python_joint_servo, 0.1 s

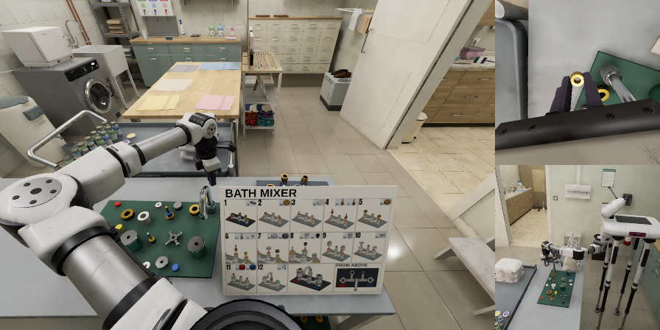R joints -64 103 96 99 79 83 27, 745 130 955, 0 1 -100, -88 -48 0, 20. Torso joints 662. Base. Camera 254 0 1461, 75 0 -66, 0 -100 0
arm.servo_j([-1.108, 1.789, 1.667, 1.724, 1.373, 1.449, 0.479])
arm.gripper.move(0.020)
torso.move(0.662)
base.move(0.000, 0.000, 0.000)

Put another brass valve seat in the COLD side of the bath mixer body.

arm.servo_j([-1.003, 1.803, 1.655, 1.754, 1.354, 1.448, 0.345])
arm.gripper.move(0.014)
